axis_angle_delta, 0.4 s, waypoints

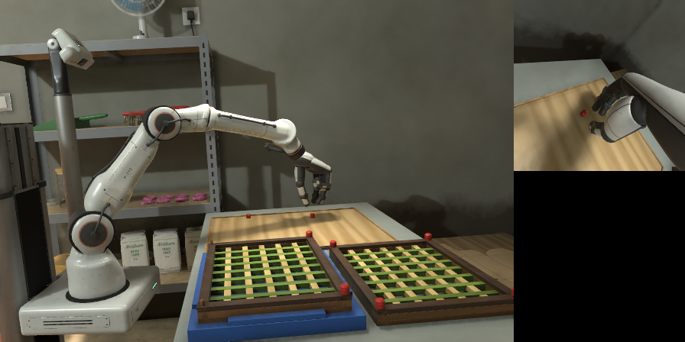R 703 404 843, 0 -1 -100, 79 61 0, 24, tips 22 44 177, 34 89 178, 9 89 178, -14 57 94, -30 55 84. Base. Camera 593 -1077 1171, -6 99 -14, 100 5 -6

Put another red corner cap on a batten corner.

position: 0.3 2.9 -3.0; rotation: 0.37 -0.34 -0.86 1.4; gripper: 2.3; thumb: 0.0 -0.1 0.0; ring: 0.0 0.0 0.0; little: 0.0 0.1 -0.1
base: 0.0 0.0 0.0
